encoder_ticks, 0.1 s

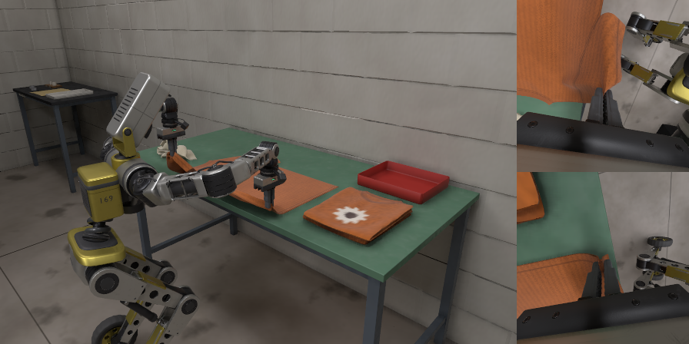R joints 128 62 -122 96 -73 91 -71, 439 -355 859, 0 0 -100, -98 -18 0, 7. L joints 131 44 -90 123 131 -97 2, 276 133 960, 0 0 -100, -98 -18 0, 3. Torso joints 219. Base. Camera -318 -1442 1506, 51 78 -36, 83 -56 -2
3501,2757,662,3140,1214,3080,1235,7,3536,2546,1026,3453,3534,949,2076,3,219,0,0,2048

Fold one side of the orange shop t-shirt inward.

3495,2732,670,3105,1224,3084,1223,8,3545,2536,1013,3384,3526,917,2023,1,219,0,0,2048
